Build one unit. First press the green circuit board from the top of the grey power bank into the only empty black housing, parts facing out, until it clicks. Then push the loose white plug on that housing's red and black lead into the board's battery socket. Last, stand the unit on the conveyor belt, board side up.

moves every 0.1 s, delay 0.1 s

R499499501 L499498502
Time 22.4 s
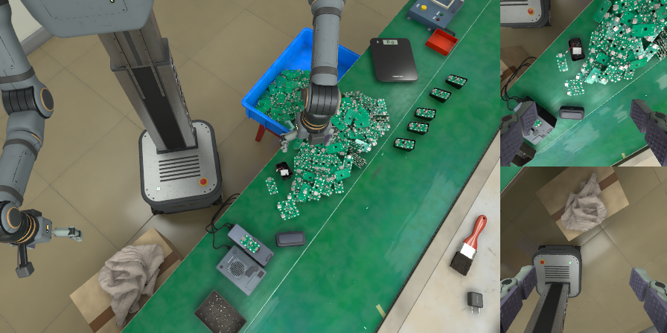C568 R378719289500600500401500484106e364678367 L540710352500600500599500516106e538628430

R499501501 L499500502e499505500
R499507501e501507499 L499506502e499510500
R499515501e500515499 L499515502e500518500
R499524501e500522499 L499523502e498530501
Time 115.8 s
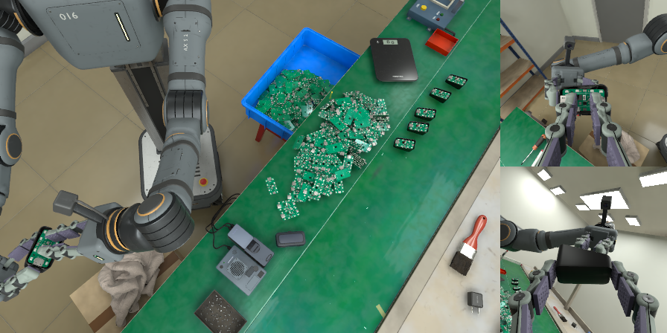C568 R408650271584458533511452413066e358670334 L420642274411545495508526596016e467657347

R498509506 L502514504501500504500
R498509507501499503500 L502513504
R498509507 L502514504500500503500
R498510507501500502500 L502513504500500504500
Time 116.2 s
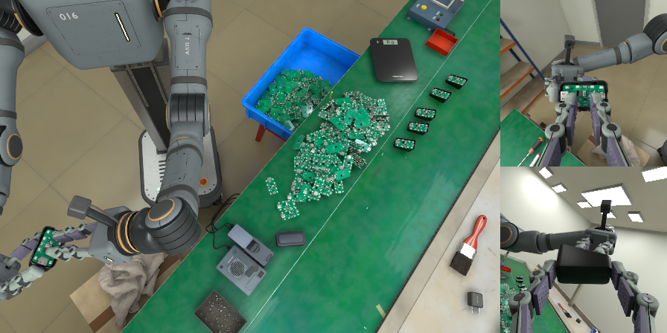C568 R408654272585460534513454412066e358671334 L421647275409542495507525597016e467662349

R498509507501500502500 L503514504501500504500
R498509507501500502500 L503513503501500504500
R498509507501500502500 L503513503501500503500
R498509507 L502513504501500503500
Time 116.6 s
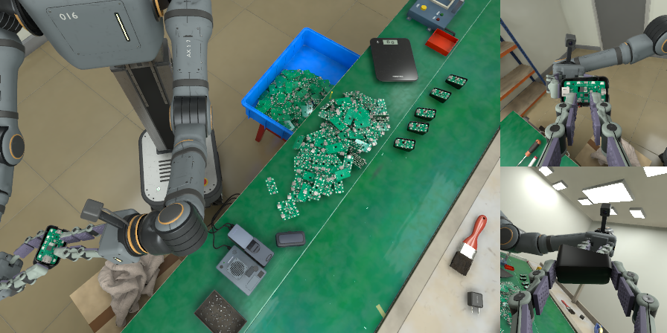C568 R407657273586461533514455412066e357674336 L422651275407538496505525597016e468666350

R498510506501500502500 L502514504501500503500
R498509506 L502514504501500503500
R499509506501499502500 L503514504501500503500
R499509507 L503513504501501503500
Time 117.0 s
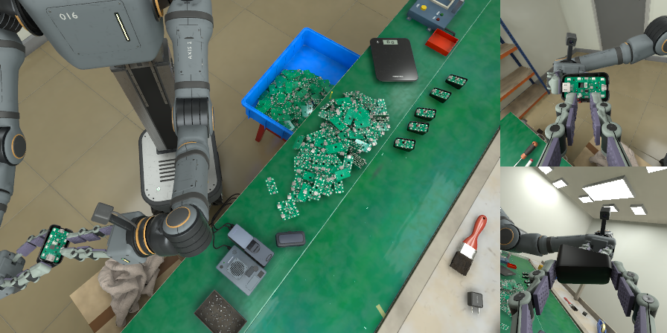C568 R406661274587463533515456411066e356676337 L422656276406534496505524597016e468670352

R499509507501500502500 L503513504501501503500
R499509507 L503513503501501503500
R499509507501500502500 L503513503
R499509507 L503513504501501503500
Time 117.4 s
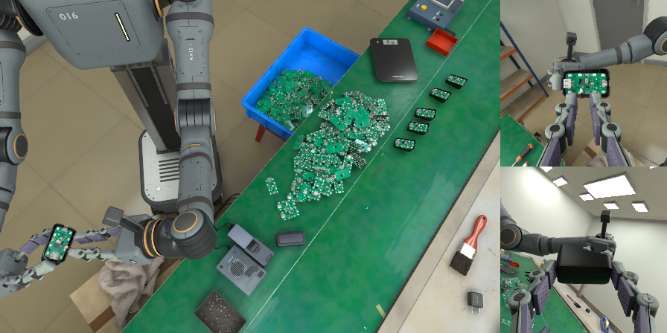C568 R406664275587464533516458411066e355679338 L423661276405531497505523597016e469673353

R499508506501500501500 L503512504
R500505505 L502508503
R500502504 L501504503500500501500
hold
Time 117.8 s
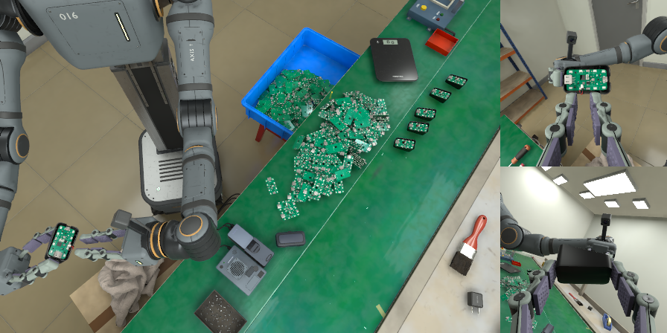C568 R405667276588465532517459410066e355681340 L424665277404529498505522597016e470675355

hold
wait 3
L500498501
R500498502 L500498500
hold
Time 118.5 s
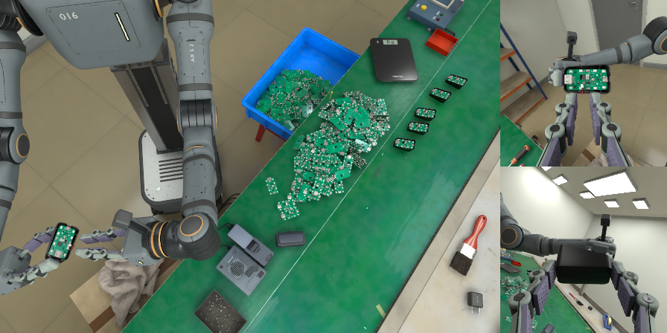C568 R405668276588465532517459410066e354681340 L424665277404529498505522597016e470676355

L500498501
hold
hold
R500494506503500498500 L500494506503500503500
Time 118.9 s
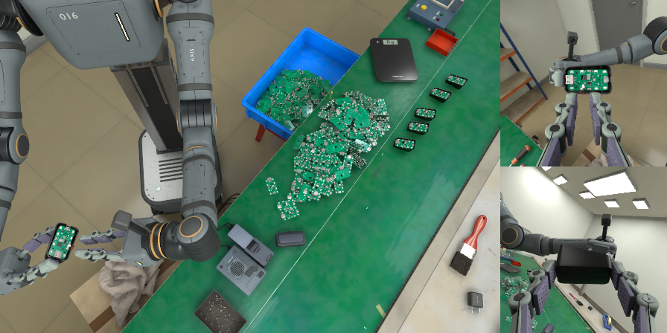C568 R405668276588465532517459410066e354681340 L424665276404529498505522597016e470675354

R500488510505499496500 L500488510506501506500
R499481515508499492500 L499480514509502511500
R499475518510499489500 L498473517511503516500
R499471520509500484500 L497469517511505521500
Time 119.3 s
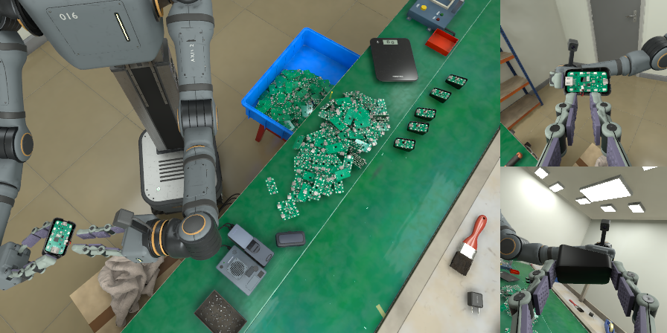C568 R405664279586459531515464408066e354685343 L423661279402521501504516599016e470676355

R500468520507502481500 L497466516510508525500
R501467519503504480500 L497466514507510528500
R502468517501505481500 L497467512505510530500
R502472514499504483500 L497471510503508528500
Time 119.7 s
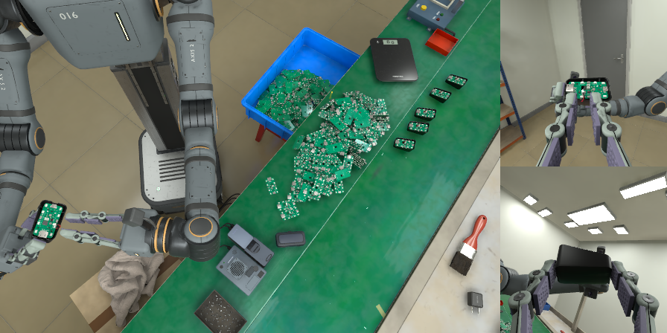C568 R405654285577441525506468405066e354694351 L422650284401493510510507599016e470678356

R502477510498503486500 L498477509502506525500
R502483507497501489500 L498483507501504519500
R502488504498500493500 L499488505501502514500
R502492503499500496500
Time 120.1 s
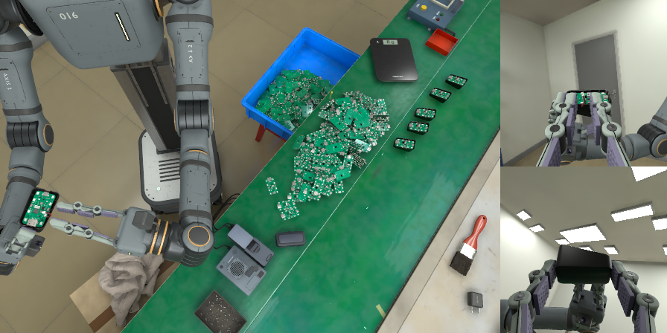C568 R406647288567430524498466406066e358698354 L421643286407467517515508599016e467679356

R502496502499500498500 L500496502
L500498502500500502500
L500498502
hold
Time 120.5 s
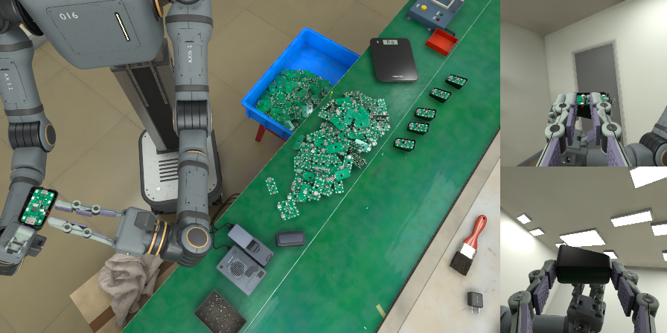C568 R406646288565428525497465406066e359697354 L421642286409462517515508599016e467679357

hold
hold
hold
R500499501
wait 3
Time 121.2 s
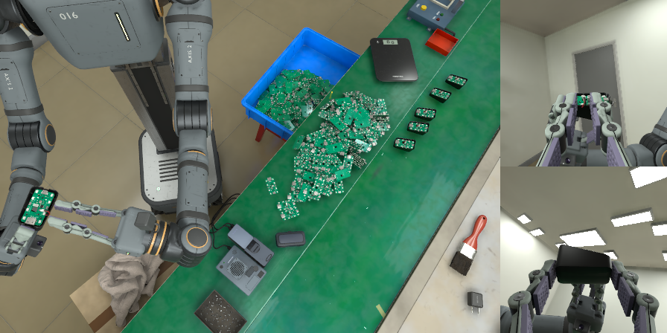C568 R406646288565428525497465406066e359697354 L421642286409462517515508599016e466679357

hold
hold
L499498504502495500500
L497497505504490500500
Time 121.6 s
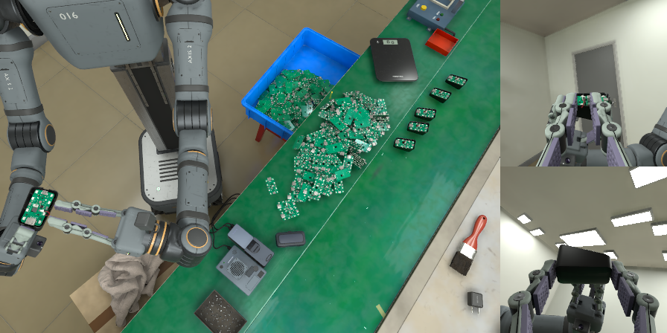C568 R406646287565428525497465406066e359697354 L421642286409462517515508599016e466679357

L496495507506484500500
L495494509507481500500
L493495507507484501500
L491496505505489501500
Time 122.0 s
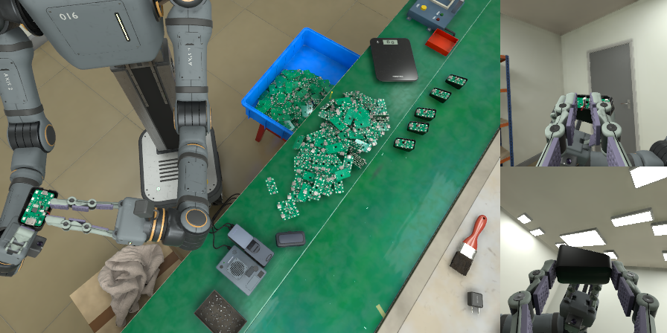C568 R406646287565429525497465406066e359697354 L420641287407462501500503600016e464689364

L492497502
hold
hold
hold
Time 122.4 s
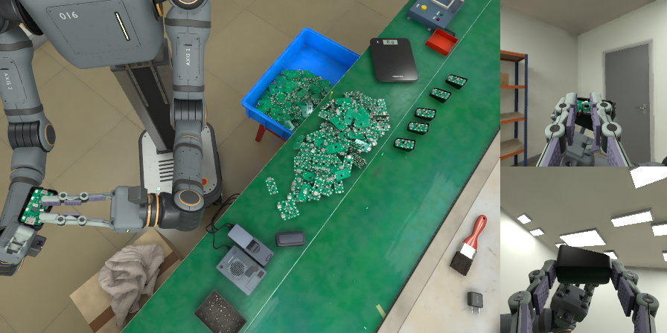C568 R406646288565428525497465406066e359697354 L417640288408462490490498599016e461694368

hold
hold
L500499502499500500484
hold
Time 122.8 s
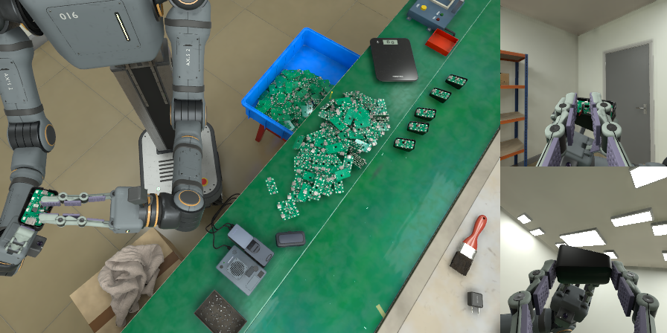C568 R406646288565428525497465406066e359697354 L417640288408461490490498599016e461694368

hold
hold
hold
L501499502
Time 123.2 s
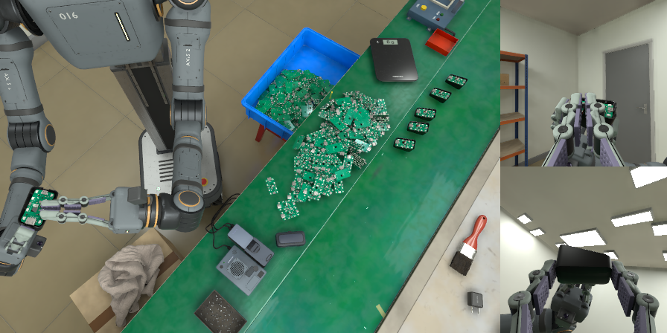C568 R406646288565429525498465406066e359697354 L417640288408461490490499599003e461694368

hold
hold
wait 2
R500503501501499503500 L501504502501500497500
R499509501503498506500 L501510501501500494500
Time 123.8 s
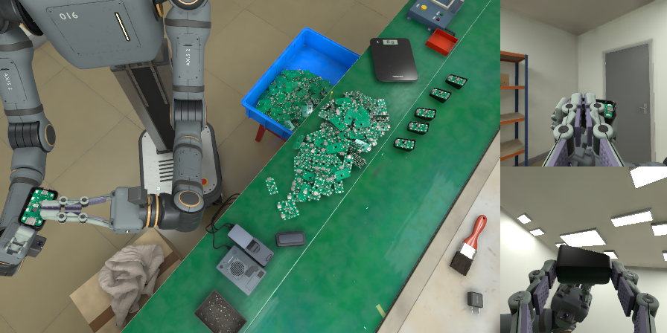C568 R406646287565429525497465406066e359697354 L417640288408461490490499600002e461694368

R499518500505495510500 L502519501501500490500
R500526499506493514500 L503527501500500486500
R500534499506491518500 L504536502500500482500
R501540499505491520500 L505542503500500479500
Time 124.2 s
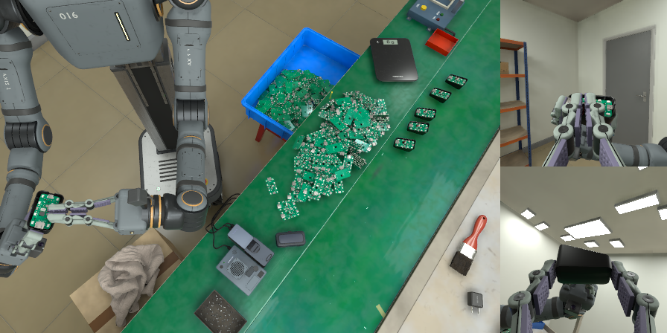C568 R406652287572435525507470405066e357697354 L418647288404472490490499599002e462694368

R502544501501492522500 L505547505498501478500
R503545502497495523500 L506548506495503479500
R503545502492498522500 L505548505491505480500
R503544501488501521500 L505547503488506482500
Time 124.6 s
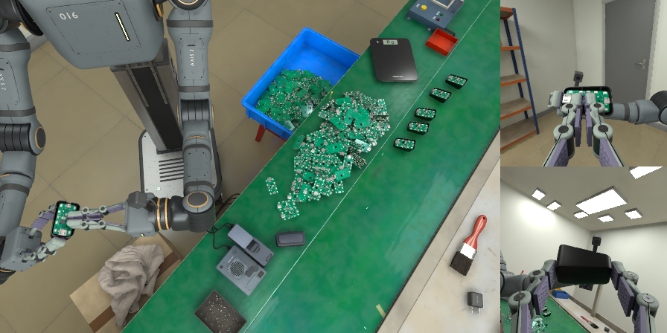C568 R407666287583454531521474406066e355695351 L419662289400495492491504600002e465695369

R502538500487503517500 L504540501487505484500
R501530499488504513500 L503531500489505488500
R501519499492503508500 L502519500492503492500
hold
